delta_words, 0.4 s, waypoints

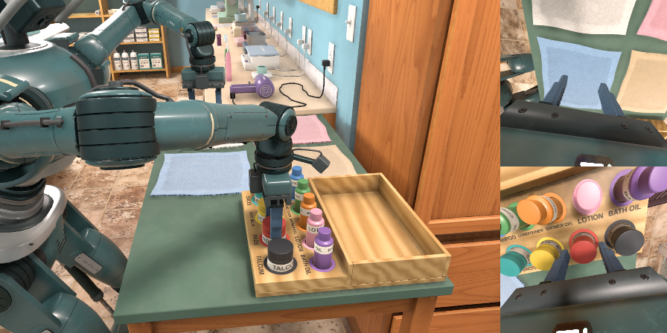R 36 450 648, 0 100 0, 10 0 -100, 56. L -130 368 1074, 0 100 0, 100 0 -3, 58. Base. Camera 522, -1 45 89, 100 2 0

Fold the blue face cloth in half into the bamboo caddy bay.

R left 1 up 36 away 2 ccw 1 L away 1 cw 17 B500500500
